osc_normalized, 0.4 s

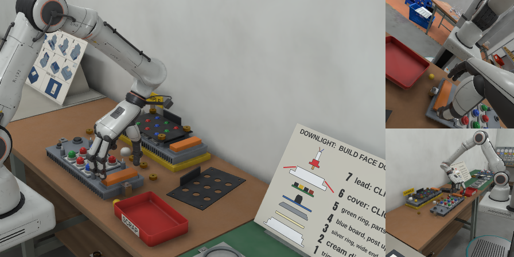R 457 -19 85, 0 0 -100, -100 10 0, 103, tips 21 4 177, 33 128 178, 9 129 178, -14 57 93, -31 56 84. Base. Camera -459 -1275 909, 64 65 -41, 72 -69 1

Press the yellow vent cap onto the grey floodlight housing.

[-0.084, -0.096, 0.048, -0.005, 0.006, -0.066, -0.02, 0.000, 0.074, 0.000, 0.000, -0.085, 0.000, 0.000, -0.092, 0.000, 0.000, 0.000, 0.000, 0.000, 0.000, 0.000, 0.000, 0.000, 0.000]
